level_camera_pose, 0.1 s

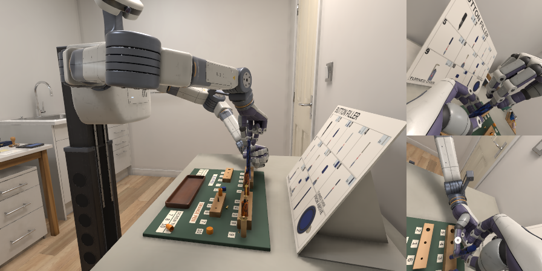R 147 169 764, -2 100 -1, 66 2 75, 18, tips 15 30 124, 23 63 125, 6 63 126, -10 41 65, -21 39 60. L 151 223 769, -59 0 -81, -81 -1 59, 9, tips 15 -35 124, 25 -59 125, 5 -59 125, -10 -43 56, -22 -42 51. Base. Camera 1121, -1 18 98, 100 3 0
R537542441498600499566502575018t500500500i500500500m500500500r500500500l500500500 L538556442441500419419499559009t500500500i500500500m500500500r500500500l500500500 B500500500

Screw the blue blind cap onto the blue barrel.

R537542441498600500535501594018m500501500 L538556442441500419419499559000t502479492i498510496m500509496
